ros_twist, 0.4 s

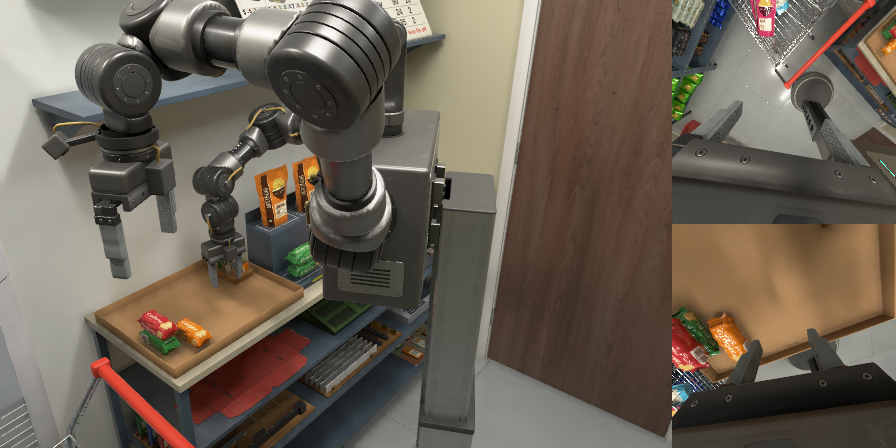R 500 -223 987, 1 -2 -100, -61 -79 1, 63. L 296 447 1474, 0 0 -100, 0 -100 0, 110. Base. Camera -71 1017 1822, 19 -87 -45, -98 -21 0

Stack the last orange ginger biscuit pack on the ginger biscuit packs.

right_twist: {linear: {x: 0.146, y: 0.200, z: -0.021}, angular: {x: 0.03, y: 0.04, z: 0.35}}
right_gripper: {position: 0.063}
left_twist: {linear: {x: 0.000, y: 0.000, z: 0.000}, angular: {x: 0.00, y: 0.00, z: 0.00}}
left_gripper: {position: 0.110}
cmd_vel: {linear: {x: 0.000, y: 0.000}, angular: {z: 0.000}}
